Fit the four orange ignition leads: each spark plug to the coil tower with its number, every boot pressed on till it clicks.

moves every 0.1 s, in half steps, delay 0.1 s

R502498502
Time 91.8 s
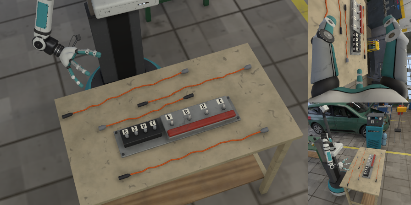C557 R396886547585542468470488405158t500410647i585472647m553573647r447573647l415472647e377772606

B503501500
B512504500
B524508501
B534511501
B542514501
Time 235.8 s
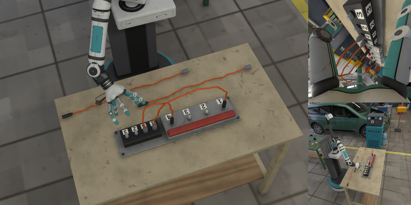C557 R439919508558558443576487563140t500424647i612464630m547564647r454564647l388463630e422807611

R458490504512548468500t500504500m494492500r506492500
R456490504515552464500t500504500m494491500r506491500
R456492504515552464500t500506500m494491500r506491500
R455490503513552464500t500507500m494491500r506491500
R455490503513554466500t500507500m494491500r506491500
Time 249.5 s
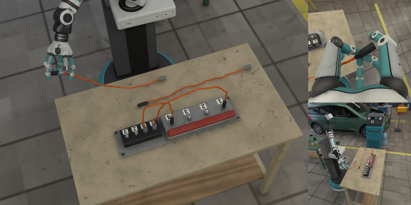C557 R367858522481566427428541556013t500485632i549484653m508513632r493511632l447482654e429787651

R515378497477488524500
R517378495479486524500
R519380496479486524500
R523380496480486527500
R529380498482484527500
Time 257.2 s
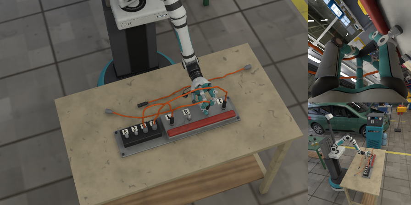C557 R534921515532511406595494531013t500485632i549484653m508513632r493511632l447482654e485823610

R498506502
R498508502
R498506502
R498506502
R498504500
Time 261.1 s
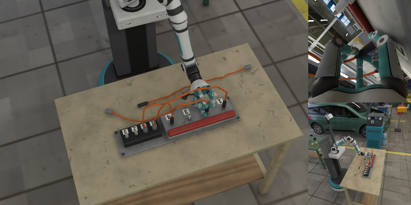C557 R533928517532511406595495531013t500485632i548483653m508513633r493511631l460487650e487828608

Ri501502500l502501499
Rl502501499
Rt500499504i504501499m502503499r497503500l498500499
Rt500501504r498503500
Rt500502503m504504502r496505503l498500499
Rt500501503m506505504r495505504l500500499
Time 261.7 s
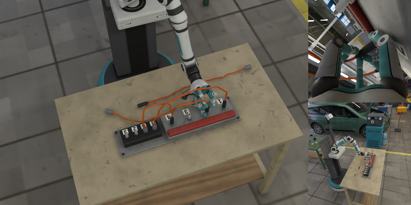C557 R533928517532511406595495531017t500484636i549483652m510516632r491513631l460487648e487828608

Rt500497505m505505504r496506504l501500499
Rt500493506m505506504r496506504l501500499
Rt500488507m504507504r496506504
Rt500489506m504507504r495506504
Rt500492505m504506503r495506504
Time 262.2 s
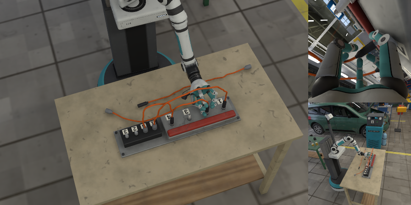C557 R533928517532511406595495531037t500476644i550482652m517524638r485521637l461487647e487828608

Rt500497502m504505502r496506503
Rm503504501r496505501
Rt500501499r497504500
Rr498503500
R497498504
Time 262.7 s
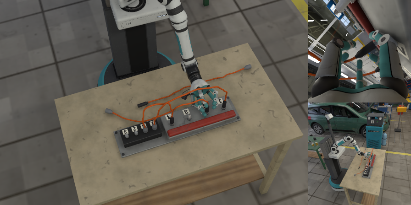C557 R533928517532511406595495531052t500471647i549482652m521530641r479529640l461487647e487828608

R494496511504500501500
R490494520507500504500
R488488532511500506500
R484486542513498509500
R483482546515498509500i501501499
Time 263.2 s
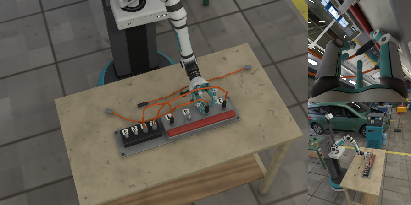C557 R531927522532518407595496531053t500472646i552483652m521530641r478530640l461487647e485821613

R481484543515500509500m499499503r501499503
R485488534513500509500m498496502r503496502
R489492524509498506500i501500500m497496502r503495502
R493494513505500503500m499497502r502497502
Rm500499503r500500503
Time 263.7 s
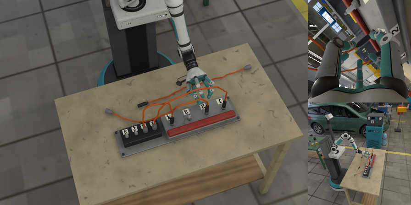C557 R528925531531530410595500532048t500472646i553484651m520527643r481527643l461487647e481812619

R498498502500500500500m501501503r499501503
Rr499501502
hold
Ri497501498
Ri485504499
Ri488503500
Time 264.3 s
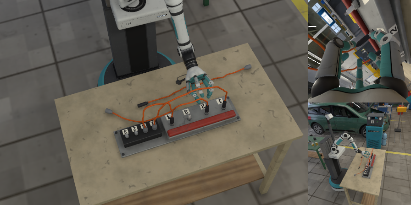C557 R528925531531531410595500532049t500472646i551484650m521528647r480528646l461487647e481812619

Ri484504497
Ri484505496
Ri485505496
Ri485505495
Ri486505494
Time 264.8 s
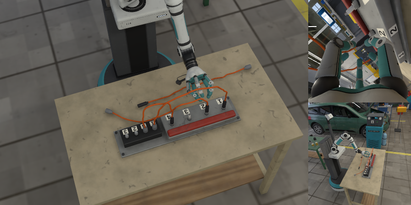C557 R528925531531531410595500532049t500472646i528491647m521528647r480528646l461487647e481812619

Ri486505493
Ri486504492
Ri487504492
Ri488504491
Ri488504490
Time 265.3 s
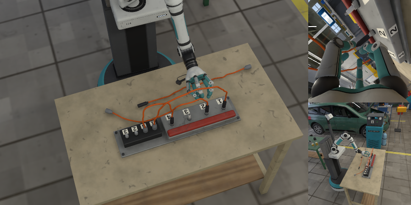C557 R528925531531531410595500532049t500472646i507498636m521528647r480528646l461487647e481812619

R498498500i489504490
R500498492i490503489
R504500480i490503489
R508502469i491503488
R510502461i492503488
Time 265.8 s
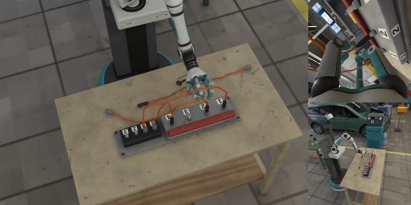C557 R529925528531531410595500532049t500472646i491503620m521528647r480528646l461487647e482814617

R509500463i492502487
R508500469i493502487
R504500478i494502487
R503498484i496501489
R500498492i498501491
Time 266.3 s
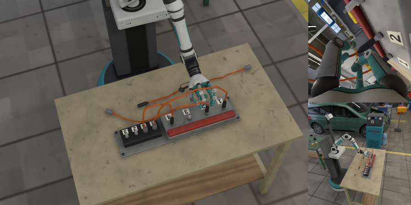C557 R531926520531531410595500532049t500472646i481506601m521528647r480528646l462487646e482817614

Ri500500494
hold
hold
Rt500511500i500500499m496494501r504494501
hold
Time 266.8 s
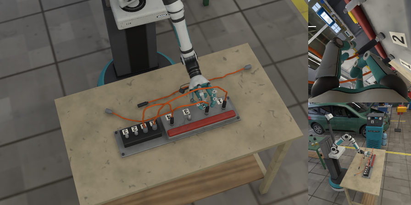C557 R531926519531531410595500532047t500474646i480506593m520527647r480527647l462487646e482817614

Rt500510500m496494501r504494501
Rm495493499r505493499
Rm495493499r505493499
Rr504495499
hold
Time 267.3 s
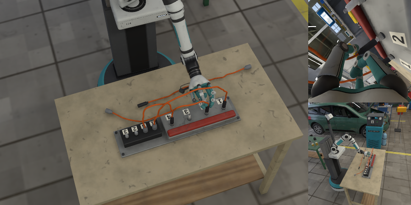C557 R531926519531531410595500532024t500484646i480506593m513518647r487517647l462487646e482817614

Rm498497499
Rm497496498
Rm496495498
Rm495495497
Rm495495497
Rt500511499m499499499r504494500
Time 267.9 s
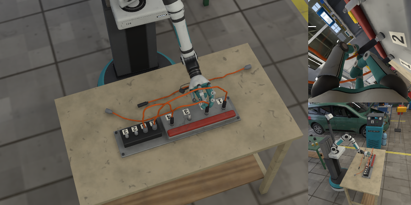C557 R532926519531531410595500532022t500484646i480506593m511516646r488516647l462487647e482817614

Rt500513497m496494500r509488492
Rt500512497m494490496r509488492
Rt500515493m494490496r509488492
Rt500520489r508488491
hold
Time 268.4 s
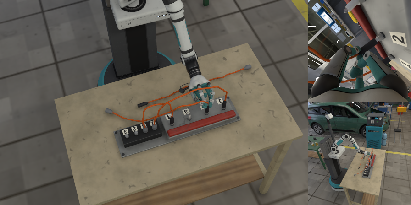C557 R531926519531531410595500532012t500491647i480506593m510517648r492512645l462487646e482817614

Rm495490495r508488491
Rm495489494
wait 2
R500502502
hold
R502504500
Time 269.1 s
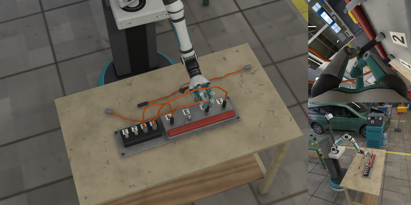C557 R531926519531530410595500532013t500492647i480506593m510517648r492512645l462487646e482817614

R502504500
R502504502
R501504504
R497506505
R495506505
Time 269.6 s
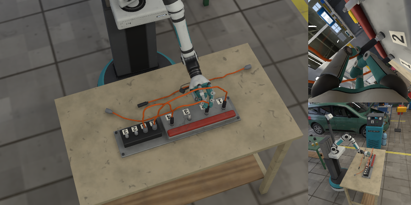C557 R532926519531530410595500532013t500492647i480506593m510517648r492512645l462487646e482817614

R494506501
R494504499
R495504497
R496504497
R500504498
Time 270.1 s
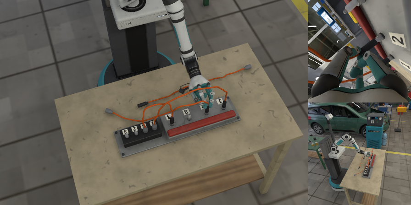C557 R531926519531530410595500532013t500492647i480506593m510517648r492512645l462487646e482817613

R502504498
R502504498
R502506500
R500506502
R498506502
hold
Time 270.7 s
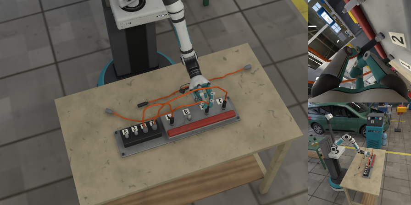C557 R532926519531530410595500532012t500492647i480507593m510517648r492512645l462487646e482818613

hold
Rt500519484
Rt500521483
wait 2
Rt500520485
hold
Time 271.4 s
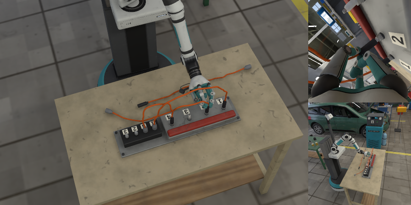C557 R532926519531530410595500532012t500492646i480507593m510517647r492512644l462487646e482818613

hold
hold
hold
R498508502
R498512502
R498514502
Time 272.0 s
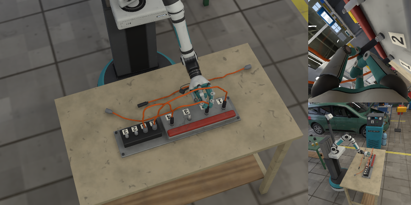C557 R532926519531530410595500532012t500492646i480507593m510517647r492512645l462487646e482818613

R497518504
R497520504
R498522502
R498518502
R497518504
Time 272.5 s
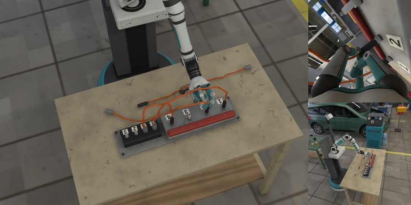C557 R532928519531529409595500532013t500492645i480507593m509517647r492512645l462487647e483819612

hold
hold
R498510502
R498504502
R498500502
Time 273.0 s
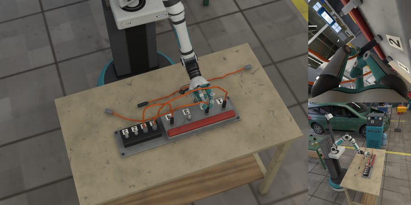C557 R531928519531530410595500532013t500492645i480507593m509517647r492512645l462487647e483819613

R498496502
hold
hold
Rt500504495m504506500r498502499
Rt500490500r496506500
Rt500490499m504506499
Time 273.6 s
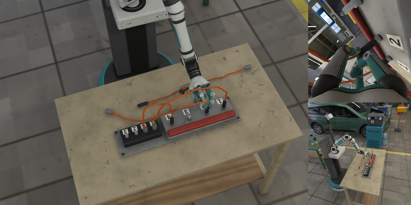C557 R531928519531531410595500532015t500491644i480507593m511519647r492514644l462487646e482818613

Rt500490499m505507500r495505499
Rt500487501m504503500r495506500
Rt500489502r493508502
Rt500492503r495506503
Rm501499500
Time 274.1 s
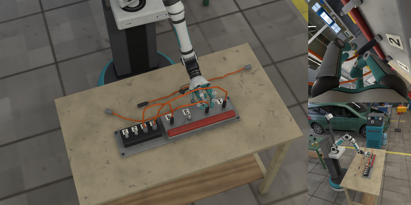C557 R532928519531531410595500532041t500473645i480507593m517525647r484523645l462487647e483818613

Rr499501501
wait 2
R496496511
R492496521
R488496532
R483496544
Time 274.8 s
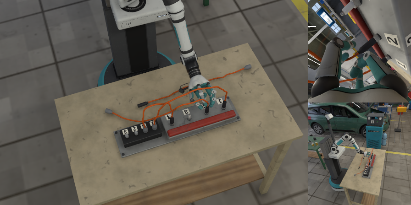C557 R531927522531531410595500532044t500472647i480507593m518524647r482525646l462487647e482817615

R481488553504500503500
R478474559509500504500
R479456557519500506500
R479442553527500509500
R483434546533502511500
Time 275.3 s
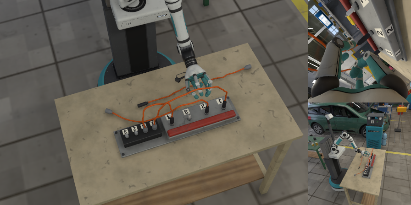C557 R526921536529540413595500532044t500472647i480507593m518524647r482525646l462487647e475803627

R484436540533502511500
R489446533527500507500
R491460525519498506500
R495478515
R497492505504500501500
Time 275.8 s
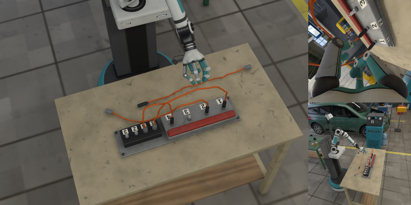C557 R523908545526561425595500532044t500472647i480507593m518524647r482525646l462487647e463792641

hold
hold
Ri500500501
Rt500508500i500500510m500500502r501499502l502502502
Rt500524499i510498536m499499505r503498506l503504506
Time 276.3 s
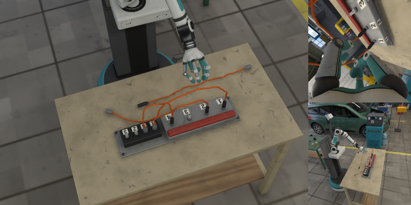C557 R523908545525561425595500532043t500473647i480507595m518525648r482525647l462488647e463792641

Rt500542491i525495551m497497507r504497507l509508507
Rt500543485i541491548m499500507r505497506l509508506
Ri532493527m496496502l511508503
Rt500521487i524490517m497496500r504497501
Rt500516490i524490515r502499500l504502500
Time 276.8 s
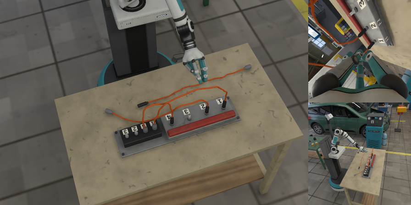C557 R523908545525561425595500532023t500504645i493514637m515522655r487523655l471497656e463792641

Rt500510494i530488515m498496497r502497497l505500496
Rt500506497i527484504m497495486r501495486l507499485
Rt500500499i529483486m499498468r499497467l505496467
Rt500497501i528480475m503503462r497501459l496494460
Rt500496501i521485480m503506470r494507471l492494469
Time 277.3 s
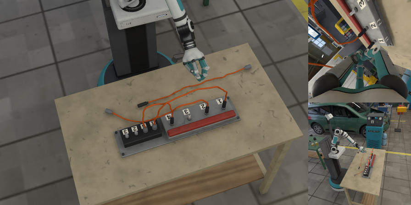C557 R523908545525561425595500532012t500504645i514501621m512516627r490515625l482496625e463792641

Ri512491488r494507485
Rm502503492l496498495
Ri502497498m502502495r498502497l498499498
Rt500491503m496495502r504495502
Rt500487504m496495502r504495502
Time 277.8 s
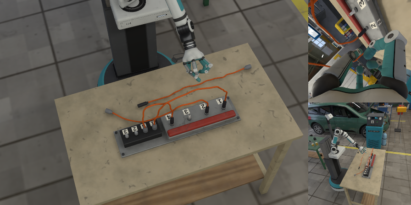C557 R523908545525561425595500532019t500498647i525492609m515520610r485521610l475492608e463792641

Rt500487504m496495502r504495502
Rt500487503m496495502r504495502
Rt500487502m496495501r504495501
Rt500487502m496495501r504494501
Rt500487501m496494501r503494501
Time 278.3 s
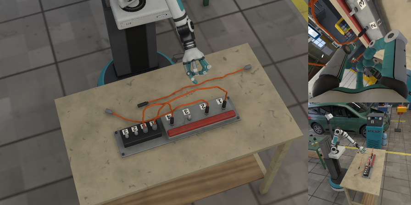C557 R523908545525561425595500532020t500476652i525492609m508512613r491513613l474492608e463792641

Rt500487501m496494501r504494501
Rt500487500m496495501r504495501
Rt500490499m496495500r505495500
Rt500495499m495495500r505495500
Rt500501498m494495500r506496500
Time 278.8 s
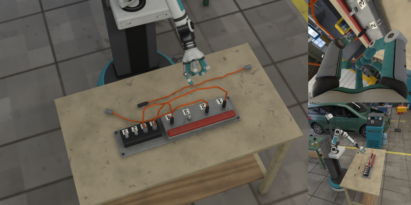C557 R523908545525561425595500532023t500459652i525492609m507505618r493505617l474492608e463792641

Rt500504498m494497501r506497501
R496498501t500505497m495498502r505498502
R480498498504496503500t500505497m496499502r505499502
R463498493507492507500t500505497m496500503r504500503
R441498488510486512500t500506497m497501503r504501503
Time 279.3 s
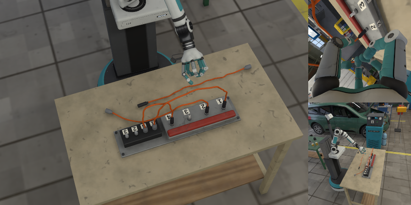C557 R519909544526564427594502535015t500467648i525492609m506503624r494503623l474492608e461791641

R423498485515484515500t500506497m497501503r503502504
R402498481521478518500m497501503r502502504
R389498476523474519500t500502499m498501503r502502504
R388502478521476518500m498501504r502502504
R400508482518478514500m499502504r501502504
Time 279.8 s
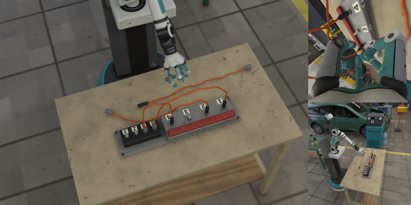C557 R495909539527579445584508554014t500472645i525492609m507506632r494506631l474492608e450789642

R401510484518478514500t500499500m499502504r501502504
R391510483517474516500m500502504r500502504
R381510483518472520500m500502504r500502504
R377510482520472522500m500503504r499503504
R377510482521472527500m501503504r499503504
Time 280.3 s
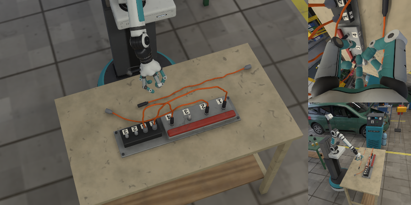C557 R466912535525591466567509574019t500472645i525492609m508510639r493509638l474492608e443791635

R379512482522474531500m502503504r498503504
R382514481522474533500m502503504r498503504
R384516479524474535500m502503504r498503504
R385522481524474535500m502503504r498503504
R389532482526474536500m502503503r498503504
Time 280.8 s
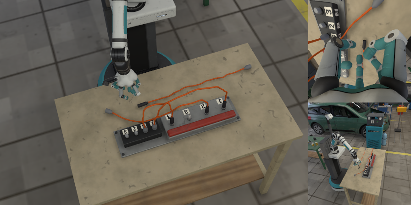C557 R434917531503599490544507589027t500472645i525492609m511515645r490514644l474492608e437798621

R401544486524476533500t500498501
R421556488519482528500r499501501
R444562493512486521500
R468562498506492513500
R485556501503496507500
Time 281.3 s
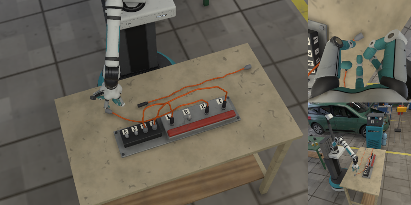C557 R414931529483598505529500596031t500470646i525492609m512517647r488516647l474492608e433809607

R494542501
R498528502
R500512502
hold
hold
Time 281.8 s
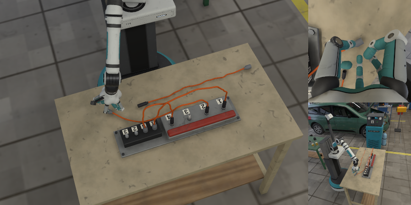C557 R413938529482598506528500596031t500470646i525492609m512517647r488516647l474492608e433812604

hold
hold
hold
R502500502
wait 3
Ri494502502
hold
Ri494502502
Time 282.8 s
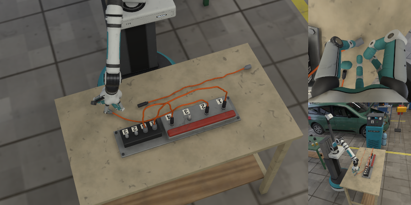C557 R413938529482598506528500596031t500470646i523492610m512517647r488516647l474492608e433812604

Ri494502502
Ri494502502
Ri494502501
Ri494502501
Ri494502501
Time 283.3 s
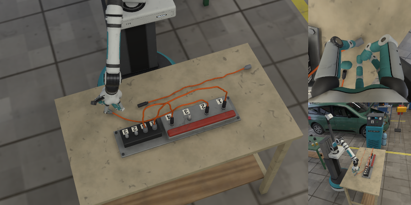C557 R413938529482598506528500596031t500470646i514495613m512517647r488516647l474492608e433812604

Ri494502501
Ri494502501
Ri494502500
Ri494502500
Ri494502500
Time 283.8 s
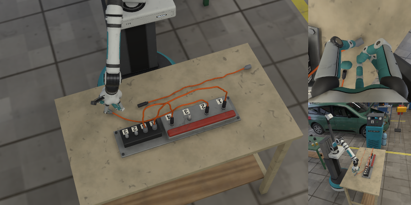C557 R413938529482598506528500596031t500470646i506498614m512517647r488516647l474492608e433812604

Ri494502500
Ri493502498
Ri493502496
Ri493502495
Ri493502494
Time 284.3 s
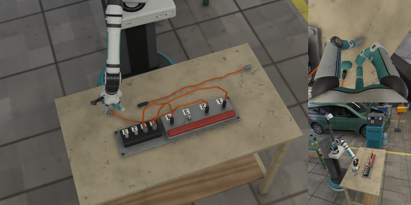C557 R413938529482598506528500596031t500470646i496501612m512517647r488516647l474492608e433812604

Ri494502494
Ri494502493
Ri494502493
Ri494502493
Ri494502493
